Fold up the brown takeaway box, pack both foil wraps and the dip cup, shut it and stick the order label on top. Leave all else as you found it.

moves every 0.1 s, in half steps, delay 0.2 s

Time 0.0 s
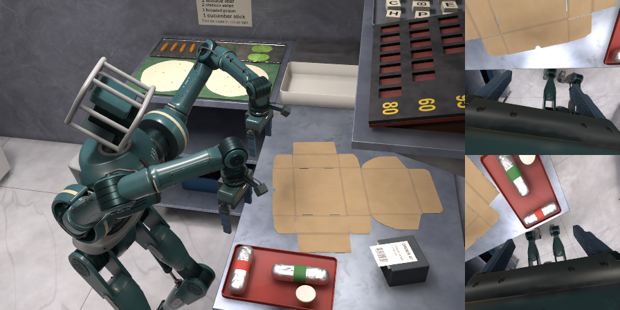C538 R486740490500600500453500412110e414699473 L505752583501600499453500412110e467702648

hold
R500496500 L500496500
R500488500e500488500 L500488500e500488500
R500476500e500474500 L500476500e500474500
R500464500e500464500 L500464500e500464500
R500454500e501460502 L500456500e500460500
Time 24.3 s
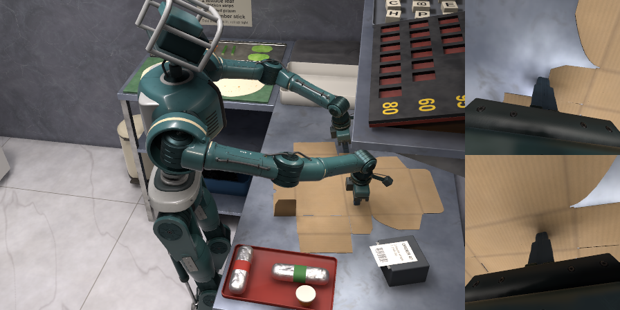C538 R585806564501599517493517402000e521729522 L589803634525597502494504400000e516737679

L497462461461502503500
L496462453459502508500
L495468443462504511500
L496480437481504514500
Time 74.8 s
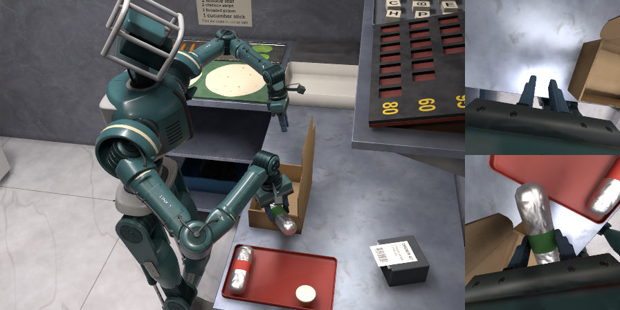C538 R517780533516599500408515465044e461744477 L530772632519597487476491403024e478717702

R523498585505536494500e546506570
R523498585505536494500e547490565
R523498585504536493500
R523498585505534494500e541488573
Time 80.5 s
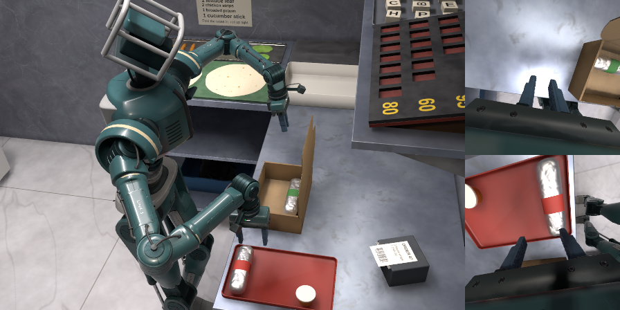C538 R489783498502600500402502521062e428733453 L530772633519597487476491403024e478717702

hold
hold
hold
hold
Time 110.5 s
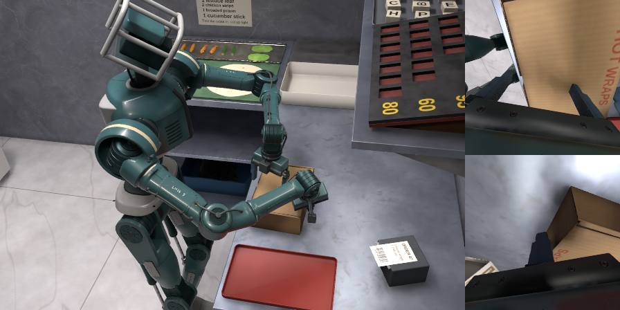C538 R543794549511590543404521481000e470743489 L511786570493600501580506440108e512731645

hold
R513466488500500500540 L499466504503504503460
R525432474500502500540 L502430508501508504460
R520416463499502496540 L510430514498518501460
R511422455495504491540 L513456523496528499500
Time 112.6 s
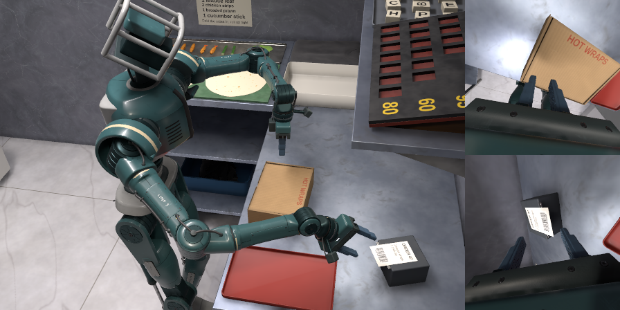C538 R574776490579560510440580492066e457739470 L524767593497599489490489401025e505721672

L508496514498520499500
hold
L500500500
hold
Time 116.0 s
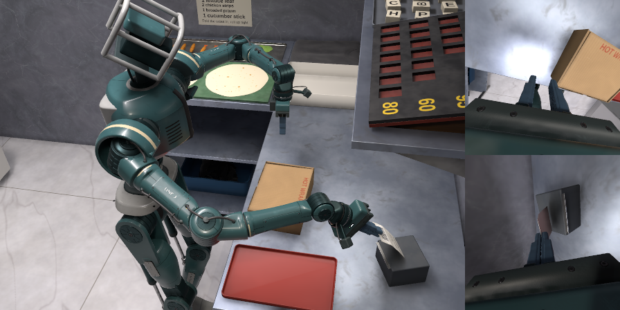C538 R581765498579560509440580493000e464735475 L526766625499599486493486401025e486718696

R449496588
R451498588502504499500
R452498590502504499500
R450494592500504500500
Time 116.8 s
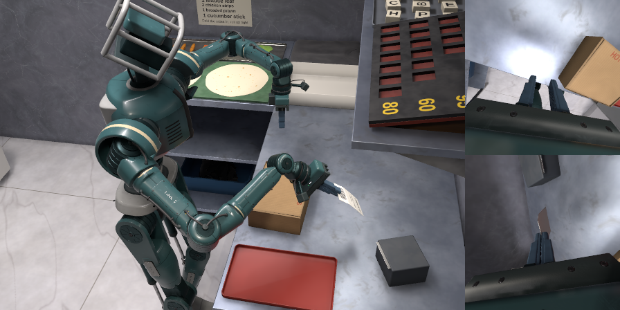C538 R559762536580560505440580497000e464743480 L526766629500599486497486401025e483717698

R450496590
R450494590500504500500e531500547
R450494590e542472544
R449492588500502500500e549452544
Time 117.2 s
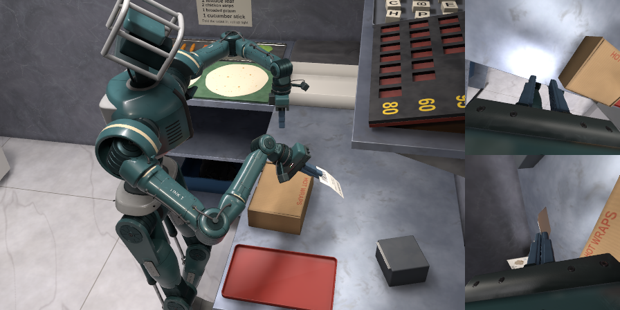C538 R547761556580560502440580498000e470745490 L526766629500599486497486401025e483717698

R449494588501504502500e549444552
R449496588501504502500e548438563
R449496588e543440573
R451496588500504500500e538438585
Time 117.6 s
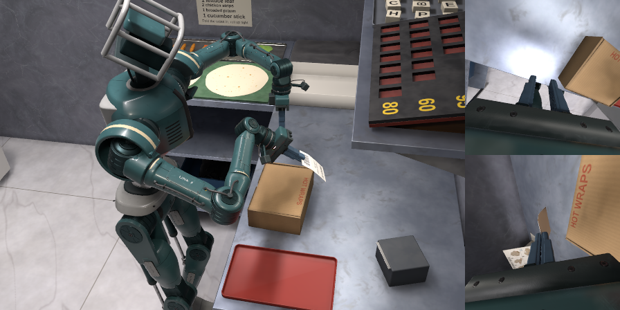C538 R536759576580560500440580500000e480733501 L526766629500599486497486401025e483717698

R452494590e532432593
R450494590501504502500e522432596
R460496568e511448578
R480498531
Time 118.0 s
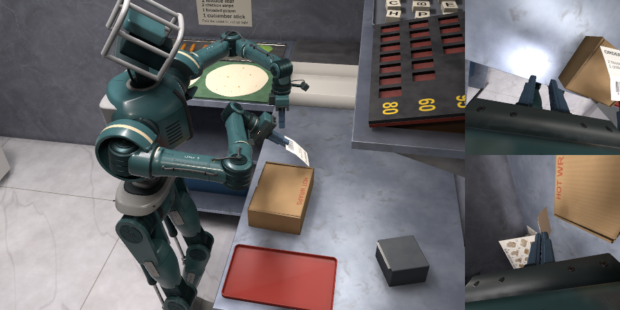C538 R525758595580560498440580502000e487719521 L526766629500599486497486401025e483717698

hold
hold
hold
B499500495
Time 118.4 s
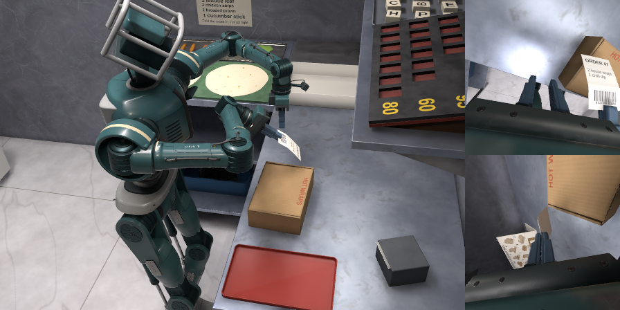C538 R522758599580560497440580502000e487716526 L526766629500599486497486401025e483717698

B497498482
B493496464
B490495450
B489495442
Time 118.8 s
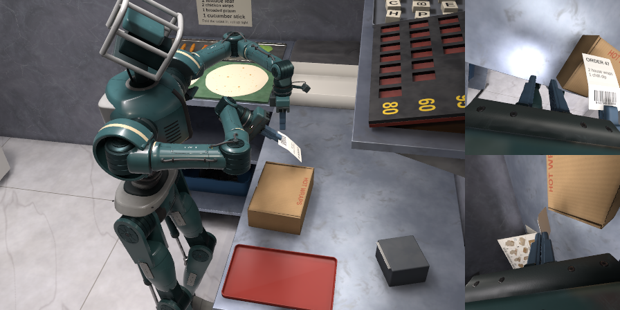C538 R521758590579561492440580506000e482716521 L527766620499599486489486402025e488717694

B489495443
B491496451
B494497465
B497499483
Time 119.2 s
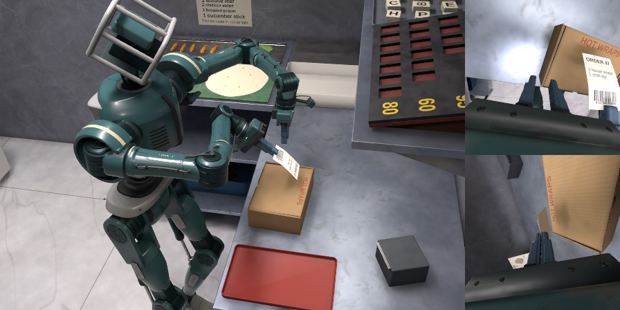C538 R516758571577560479442580516000e466716510 L527766600496599487474486405025e500717678

hold
L501500502
hold
hold
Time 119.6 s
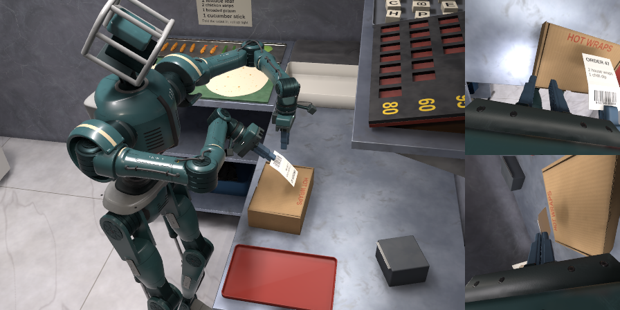C538 R515758570577560478442580517000e463716508 L527766598496599487472486405025e502717676

R498536499e501498504 L509512466506500507500
R497572497e501504504 L518524434513502515500
R496580493 L524528420516502518500
R490572495 L522526420515502516500
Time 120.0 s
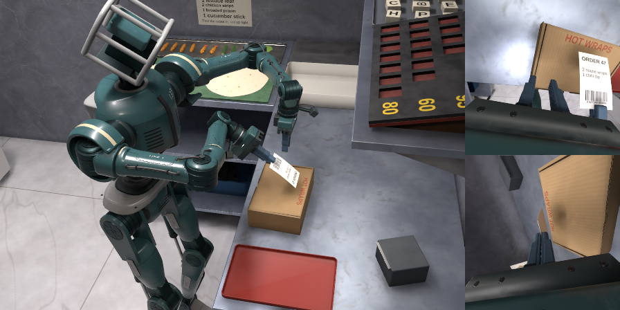C538 R515765570577560478442580517000e463717509 L529768591491599491472489405025e508719667

R482560503 L512530423515502514500
R481550506 L503536426512502511500
R485544505 L491542428511500507500
R489538503 L484546434511500503500
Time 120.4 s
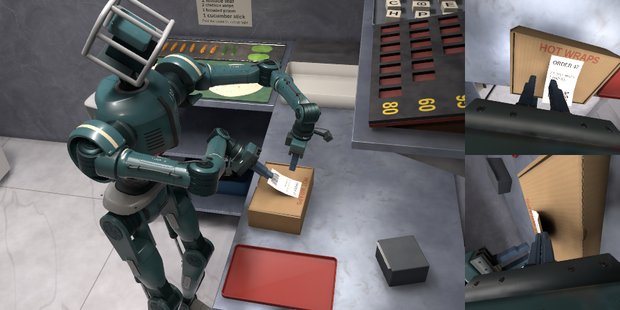C538 R512779570577560478442580517000e463724510 L532775574479598502472496404025e517724643

R493522504 L488542460e502512451
L494536487
L501528502
L501522502
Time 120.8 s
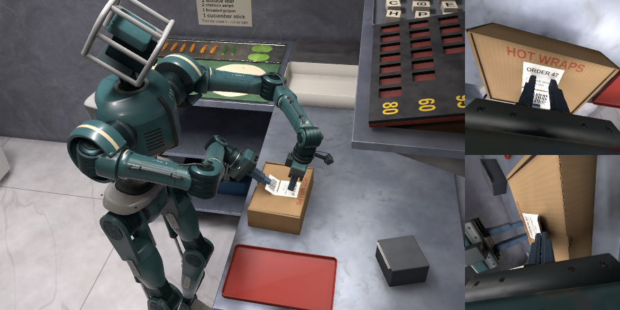C538 R511784570577559477443581516000e463726512 L529784565477597507472501404025e518727632

L500516500
L501520502
L501520502501500502500
hold
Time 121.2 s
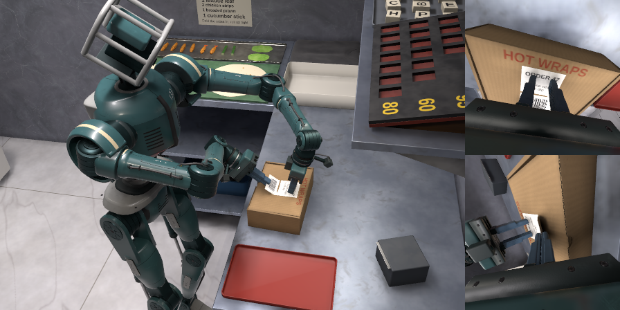C538 R511784570578559477443581516000e463726512 L529786565477597506472500404025e517728632

hold
R502502499500500500500
hold
hold
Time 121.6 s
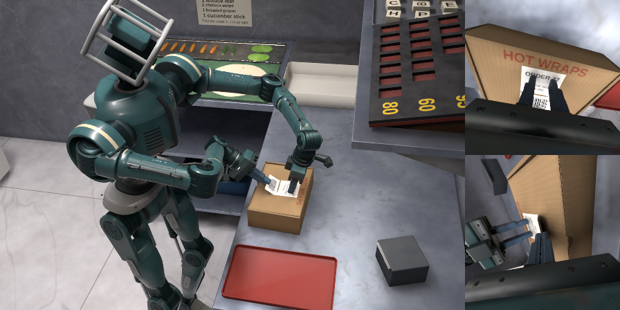C538 R511784570578558477444582516000e463726512 L529786565477597507472500404025e517729632

hold
R502502499500500500500
hold
hold
hold
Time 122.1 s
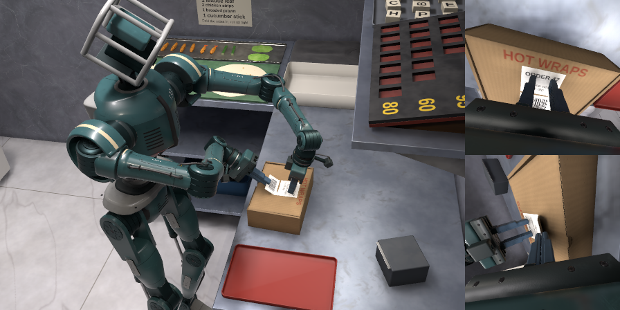C538 R511784570579557477445582516000e463726512 L529786565477597507472500404025e517729632

R504502499501500502513
hold
hold
hold
R494496502501500504500
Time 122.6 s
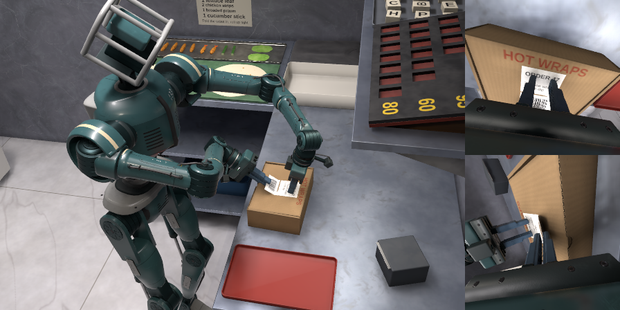C538 R511784570578558477444582516013e463726512 L530786565477597507472500404025e517729632

R468478505504500505500
R444460502 L499516502
R453462470e502452470 L495500504
R473468437e496436451 L487484506
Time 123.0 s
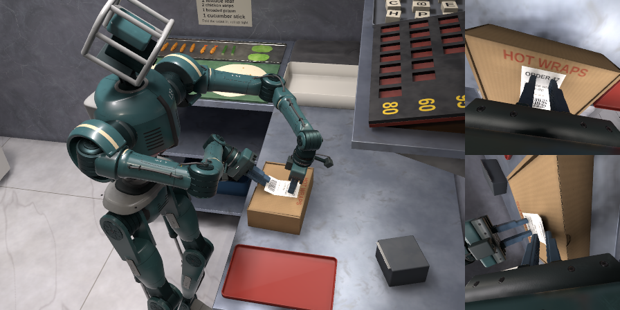C538 R506781571577560478443580517013e463725510 L530786565477597507472500404025e517729632

R480472420e488428439 L466480510
R479474416e480438433 L448488516
R481476416 L460510512
R484476417 L483522507
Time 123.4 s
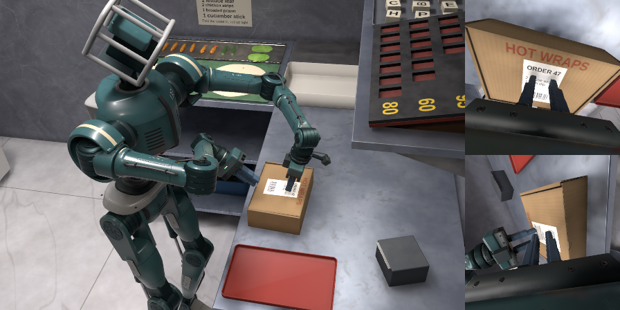C538 R499773557577560478443580517013e460710498 L524783566477597507472500404025e517728636

R484476417 L496526501
R484478427 L498520501
R489488457 L498518501
L498514501
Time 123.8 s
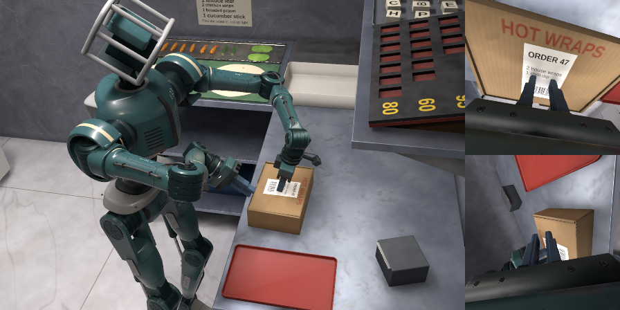C538 R495768539577560478443580517013e451703481 L521786568477597507472500404025e517729637

L494498502
L487482504
L463478509
L448488516
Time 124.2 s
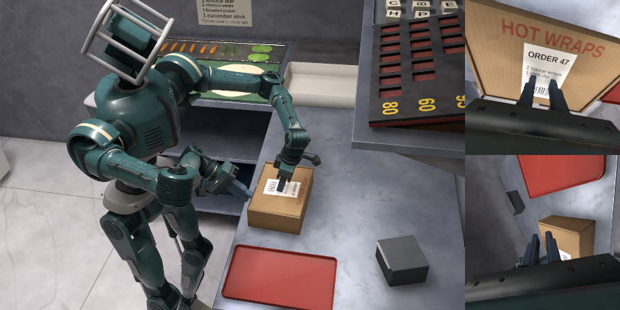C538 R494767536577560478442580517013e450703480 L520785568477597507472500404025e517729638

L462510513
L485522507
L494524502
L498520499
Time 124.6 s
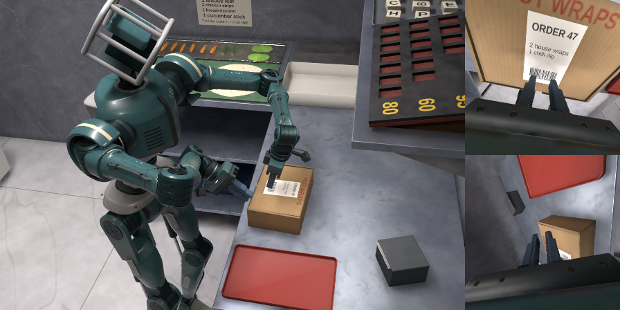C538 R494767536577560478443580517013e450703480 L512785570477597507472500404025e516730641

L500516500
hold
hold
hold
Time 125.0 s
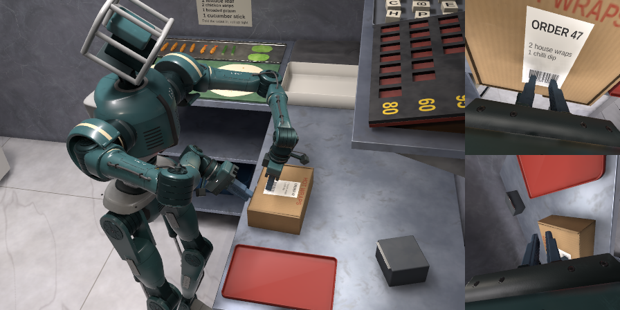C538 R494767536577560478443580517013e450703480 L511786570477597507472500404025e516730641

hold
hold
R504500499
R506500498
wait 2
R503496495500500500540 L500508500500500500540
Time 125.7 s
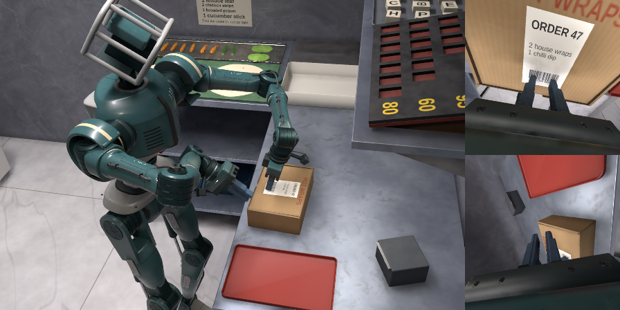C538 R495767536577560478443580517013e450703480 L512786570477597507472500404025e516730641

R506472477500500500540 L501476504500500500540
R507450462500500500540 L505440509499500498540
R502462472500500500540 L516426533496500495533
R500486492500500500533 L526440559491500490500
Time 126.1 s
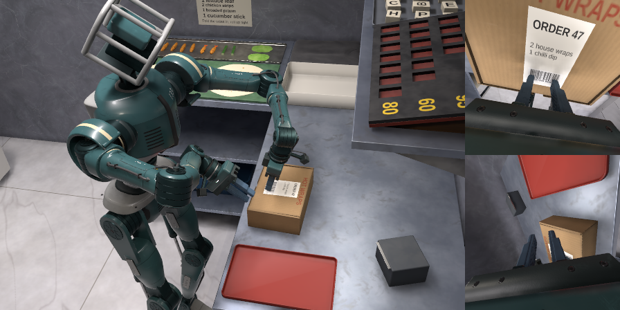C538 R496761531577560478443580517037e445698475 L512780571478597506472500404046e516728643

L533456576488498489500
L534460580490498488500
R499502498 L533460576490500486500
L533462576490500486500
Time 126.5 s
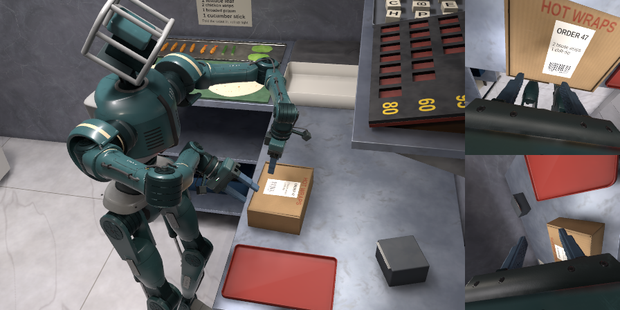C538 R496759530577560478443580517070e444697474 L518769587486599499473495404070e511721661

L534462578490500488500
L532464572490500488500
L520478544
R500500500
